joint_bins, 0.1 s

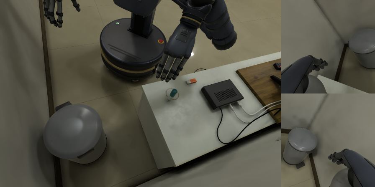R joints 103 36 -77 118 72 -97 79, 487 -92 669, 0 0 -100, 100 0 0, 96, tips 15 -12 123, 21 106 124, 4 106 125, -13 107 122, -28 104 102. L joints 65 59 -29 113 66 -102 35, 515 328 670, 0 0 -100, -100 0 0, 96, tips 15 12 123, 21 -106 124, 4 -106 125, -13 -107 122, -28 -104 102. Torso joints 222. Camera 883 344 1050, -49 -10 -86, -41 90 13

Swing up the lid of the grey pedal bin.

128 128 128 128 128 128 128 255 128 128 128 128 128 128 128 128 128 128 128 128 128 128 128 127 128 128 128 128 128 128 255 128 128 128 128 128 128 128 128 128 128 128 128 128 128 128 122
